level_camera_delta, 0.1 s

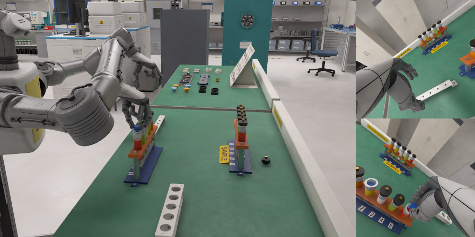R -135 376 1018, 1 100 0, 99 -1 -13, 13, tips 16 34 134, 25 63 135, 7 65 135, -11 47 60. L -139 344 1445, 0 100 0, -100 0 6, 69, tips 12 -8 134, 26 -93 136, 7 -94 136, -11 -44 71. Base. Camera 567, 0 33 94, 100 0 0

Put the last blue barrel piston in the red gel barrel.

R499507500500500501487t501515495i498493497m500494498r500500500 L500500500500500500499t500500500i500500500m500501500r500500500 B500500500
